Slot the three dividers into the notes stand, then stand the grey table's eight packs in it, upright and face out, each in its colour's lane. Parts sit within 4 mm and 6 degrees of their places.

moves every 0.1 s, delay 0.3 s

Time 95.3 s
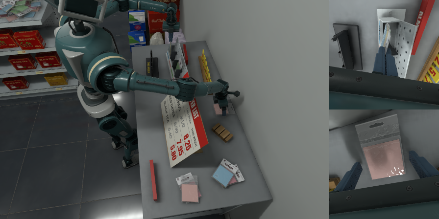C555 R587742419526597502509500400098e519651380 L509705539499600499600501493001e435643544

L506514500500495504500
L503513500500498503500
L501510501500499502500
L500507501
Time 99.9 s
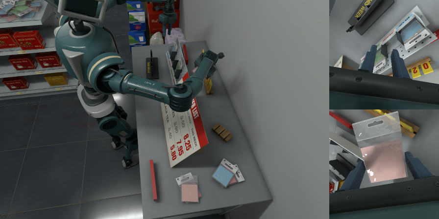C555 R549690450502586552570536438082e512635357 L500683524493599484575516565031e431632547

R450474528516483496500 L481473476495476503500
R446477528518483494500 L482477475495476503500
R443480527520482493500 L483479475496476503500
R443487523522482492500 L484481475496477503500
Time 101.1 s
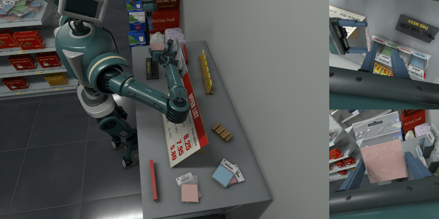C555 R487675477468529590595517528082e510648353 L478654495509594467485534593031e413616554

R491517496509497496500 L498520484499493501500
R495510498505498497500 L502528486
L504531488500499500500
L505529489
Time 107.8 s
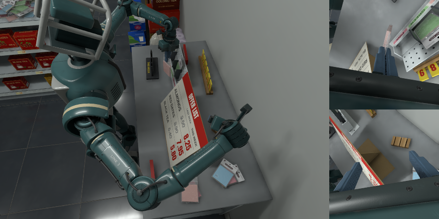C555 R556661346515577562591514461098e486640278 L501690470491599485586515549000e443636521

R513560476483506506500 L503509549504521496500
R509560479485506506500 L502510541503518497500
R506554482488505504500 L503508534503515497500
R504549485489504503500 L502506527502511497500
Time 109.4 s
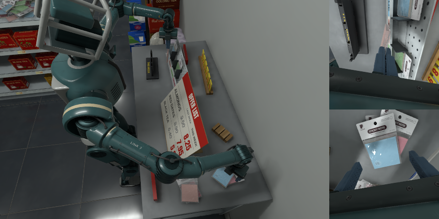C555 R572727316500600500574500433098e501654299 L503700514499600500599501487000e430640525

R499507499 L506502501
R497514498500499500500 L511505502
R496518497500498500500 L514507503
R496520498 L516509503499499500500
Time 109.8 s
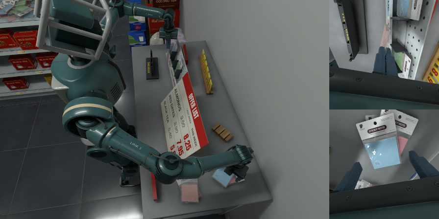C555 R572727316500600500574500433098e501654299 L503700514499600500599501488000e430640524

R498518499500499500500 L515510504499497499500
R498516499 L514511504500493499500
R499513499 L513512503501489500500
R500509500 L512513501500486501500
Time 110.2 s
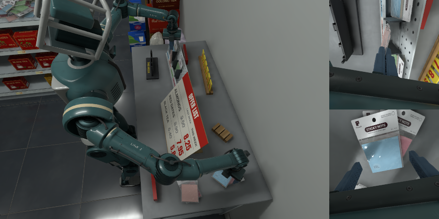C555 R570734315500600500575500434098e500657299 L509703515499600500599501488000e435641523

R500506500 L511514500500485501500
L508515501500489503500e514501494
R500501500 L505514501500494504500e515501493
L503512500500497504500e512502495
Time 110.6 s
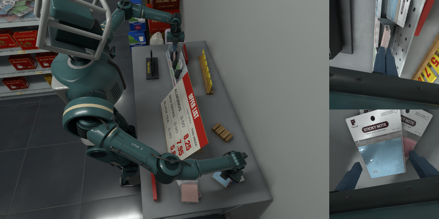C555 R570740315500600500576500435098e500660300 L515709516499600499600501505000e441642522

L502510500500499503500e508503497
L500507500
hold
L500502500
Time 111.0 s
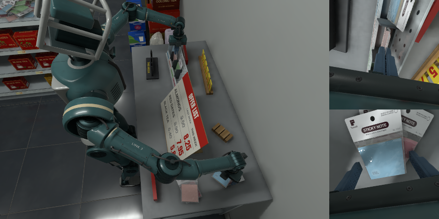C555 R570740315500600500576500435098e500661301 L517714516494600499599507514000e447643519

hold
R500500500500500500470
hold
hold
hold
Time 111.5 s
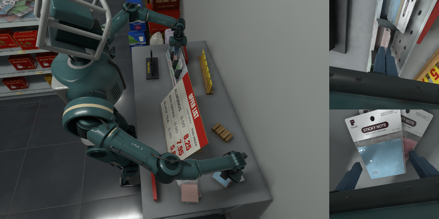C555 R570740315500600500576500435098e500661301 L517716516493600499599507514000e448643519

hold
hold
R500499500
R500497500
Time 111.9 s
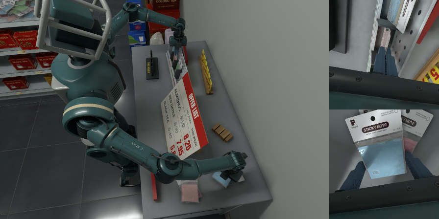C555 R570740315500600500576500435082e500661301 L517716516493600499599507513000e449643519

R500490500
R500482500
R500474500
R499471500
R500472500
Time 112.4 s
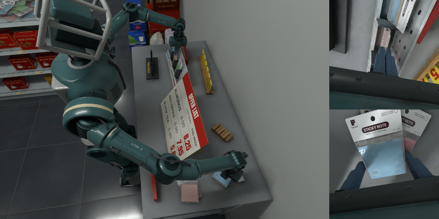C555 R570737315500600500576500435082e500660300 L517716516493600499599507513000e448643519

R500479500
R500487500
R500494500
hold
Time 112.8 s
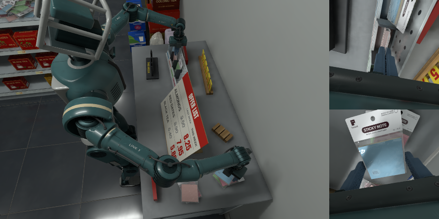C555 R570726315500600500576500435082e499654296 L517716516493600499599507513000e448643519

hold
L500500500500500500514
hold
hold
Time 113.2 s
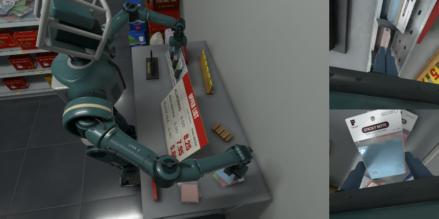C555 R570724315500600500576500435082e499653296 L517716516493600499599507513000e448643519

hold
R500499501 L500499500
R500493503501500499500 L500496500
R500484506 L500491500
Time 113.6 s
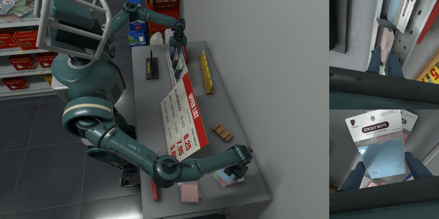C555 R570724315500600500576500435082e499653296 L517716516493600499599507513014e448643519

R500470510503499498500 L501483498500499500500
R501457515505499497500 L501477495499498500500
R501447519506499497500 L502472489499496501500
R500441522506499496500e497475495 L501470483499494502516e503495499
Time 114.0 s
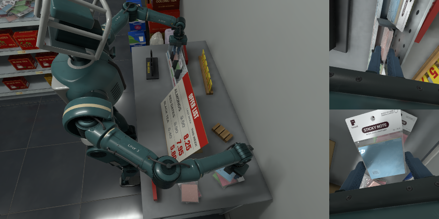C555 R570720317501600501576500435082e499651294 L517714516493600499599507514014e448643519

R499438525506498496500 L502471478499493503500e504490497
R497439526507498496500 L501474475498491503500e507487496
R495441530508498495500 L502473473498490503500
R493443532509498494500 L501473471498490503500
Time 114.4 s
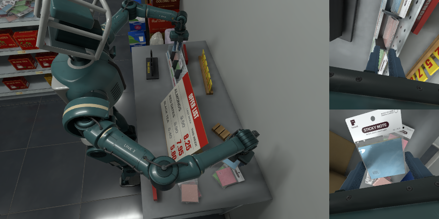C555 R570700324506599509577501436082e497643291 L518703512492600497598508519019e448640519

R490445536510498494500 L501472471498490503500
R487448539510498494500 L501472471498490503500
R482454544511497493500 L502472471498490503500
R478460547512497492500 L502472471498490503500
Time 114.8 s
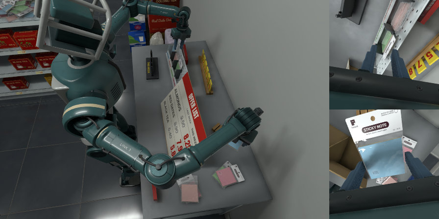C555 R568672338514597521579502439082e496634290 L518691500488599493593513533030e451635517

R475469548513497492500 L501472470497490503500
R473477548513497492500 L501472470497490503500
R470487550513497492500e495500494 L502473470498490503500
R467495553514497492500 L502473470498489503500e510487490
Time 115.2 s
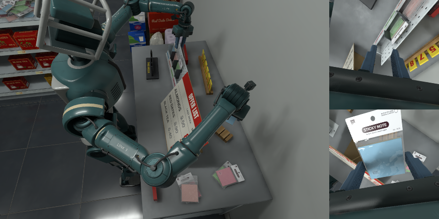C555 R560654356523590537581503442082e494630289 L519679487486598488587518546030e455631514

R465503553514497492500 L501475470498489503500e509486490
R465508552514497491500 L500476470498490503500
R465515552513497491500 L501477468498490503500
R466519551513497492500 L501476467497490503500
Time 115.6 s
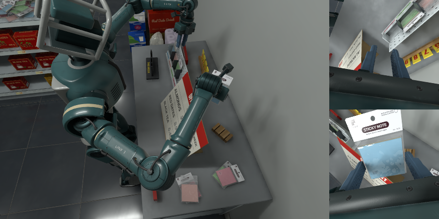C555 R547649378532578554584503446082e493630287 L520667475484597483578523558030e459627511

R467522549513497492500 L501476467497489503500
R468523547513497492500 L501475467498489503500
R470523545512497492500 L501475467498489503500
R474521542511497493500 L501475467498489503500
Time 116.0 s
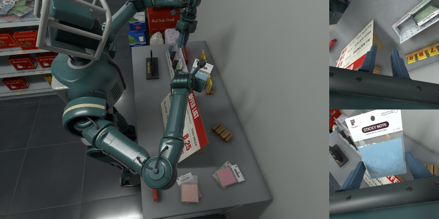C555 R533655399538562568586502450082e495634289 L520657462483596477567528568030e464622506

R478518536510498494500 L501476467497489503500
R482515529508498495500 L500478468497490503500e506485485
R488510520506499496500 L498485471498491502500
R493507513504499497500 L497494475499493502500
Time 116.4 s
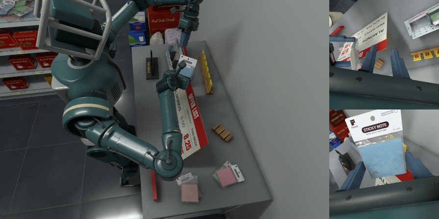C555 R521664418541546579589501454082e501645298 L521647448482594472554533577030e468617500

R497503506 L497505481499495501500
R499501502 L497514486
L496520490499499500500
L496521492
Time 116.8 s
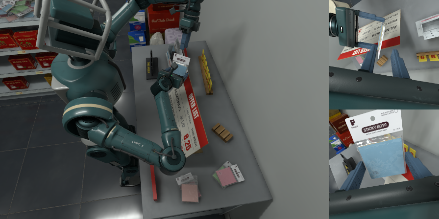C555 R516668425542537583589500455082e504656306 L520642436483593467543537582030e470612495

L496519493
L497516494
L498511496
L499507498500500500470
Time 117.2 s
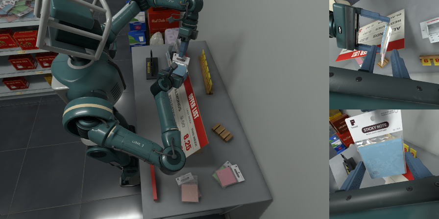C555 R516668426542537583589500455082e504657306 L519649432484593466542537583030e471615496

hold
hold
hold
hold
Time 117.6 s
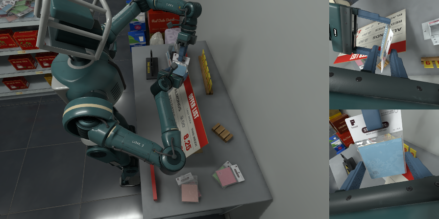C555 R516668426542537583589500455082e504657306 L518654430484593466542537583020e471617496

hold
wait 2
R500500500500500500516
hold
hold
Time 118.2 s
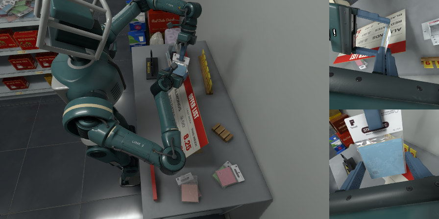C555 R516668425542537583589500455082e504657306 L518654430484593466542537583000e471617497

hold
R499500499e500496499
R498498495
R499496488499501501500 L499502503500501500500
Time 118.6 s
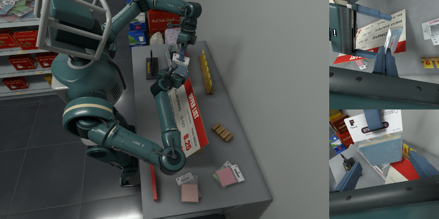C555 R516668425542537583589500455098e504657306 L518654430484593466542537583000e471617496

R503496479498502502500 L498504508501503499500
R513497472497503504500 L495507519501506498500
R523499466495504506500e486480469 L491512532502511497500
R534501462493506507500e485475471 L488516543502516496500
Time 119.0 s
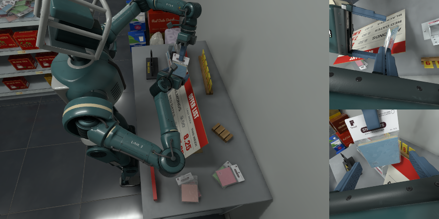C555 R516667422542538582589500454098e503655304 L517655431483593467543537582000e471617497

R543504458492507509500e484475473 L485518551503519495500
R546506456491508511500 L482518555503520494500
R545506456491508511500 L479519558504521493500
R542507457491508511500 L478519559504523493500e462515527
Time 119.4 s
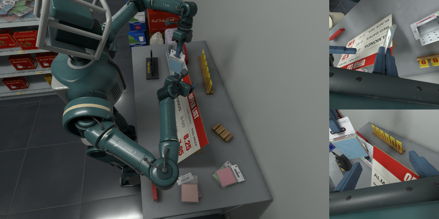C555 R527667407544548576585504448098e498647292 L513660445483594472559533574000e466620504

R540509456491509511500 L479519559504523493500e461513523
R539512454490509511500 L481520558504522494500e461514520
R539515451489509512500 L484520555503520495500e464514516
R538517450489510512500 L488521555503519495500
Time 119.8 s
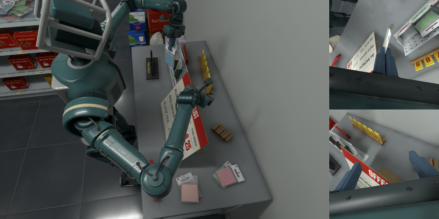C555 R543670391543562566579509439098e492641285 L506667466485597481579523556000e452627515

R534519452490510512500 L491523556503519494500
R529523453489510512500 L494525556503518495500
R527527451489510513500 L497526556503517495500
R524532450489510513500 L500526552503516495500
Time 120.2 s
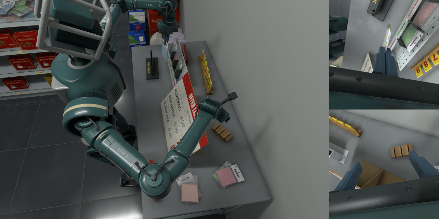C555 R561676368538579548566512426098e492639284 L498677493490599490595513528000e436633522

R520535453489510512500 L502524546503513496500
R516538456489510511500 L504522540502511497500
R512541458490509511500 L506521537502510497500
R509544460490509511500 L506519534502508497500
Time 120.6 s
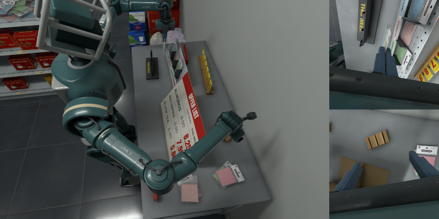C555 R572688348527591530553512416098e495640288 L497688515495600496600505505000e426638525

R506545462491508510500 L505516528502507498500
R504544467492507509500 L504512521501505498500
R502542471492506508500 L503508514501503499500
R501537476493506507500 L502505508501502499500
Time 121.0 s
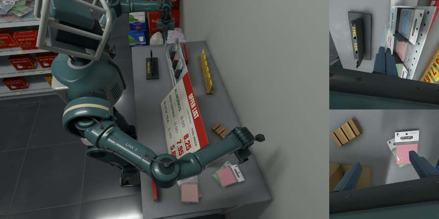C555 R576706331515598514540507409098e499645293 L499696530498600499600502492000e425640525

R500532480494505505500
R499525484496504504500 L500500501
R499517490497502503500
R500509495
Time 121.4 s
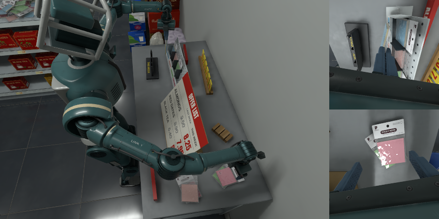C555 R577723319504600503531502405098e502652301 L500699536500600500599500487000e426641525

R501503498
hold
R500500500
hold
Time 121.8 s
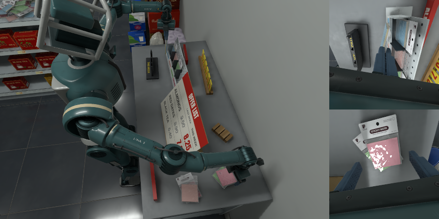C555 R577729315500600500529500404098e504656307 L500699536500600500599500487000e426641525

R499502500 L501501500
R499505500500501500500 L504502501
R497510499 L508504502
R495516500 L512506502499499500500e513496497
R494520499 L514508503
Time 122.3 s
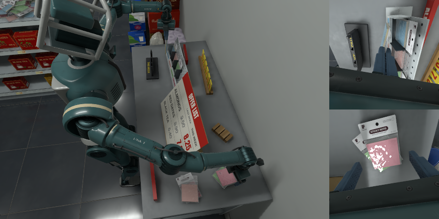C555 R577729315500600500529500404098e504656307 L500699536500600500599500488000e426641525

R495520499 L515509504500499500500
R497518499500501500500 L513511504500496500500
R499515500 L512511503500491500500
R499512500 L509511502500487500500
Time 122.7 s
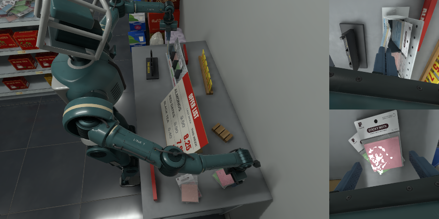C555 R575734315500600500528500404098e503659306 L504701537500600499599500488000e431640524

R500508500 L506513500500485501500
R500504501 L505514500500486502500
L504514500500491504500
L503513500500496504500
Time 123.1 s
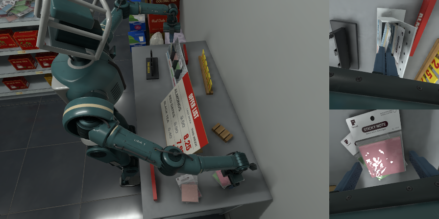C555 R574742315500600500527500404098e503662308 L509706538499600499600501500000e438641523

R500500499 L502512500500499503500
L501508500500500502500
L500505500
hold
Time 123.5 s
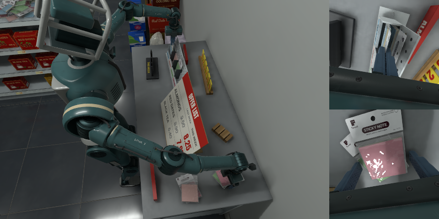C555 R574743315500600500527500404098e503663309 L511712538495600498599505514000e443643521

hold
R500500500500500500470
hold
hold
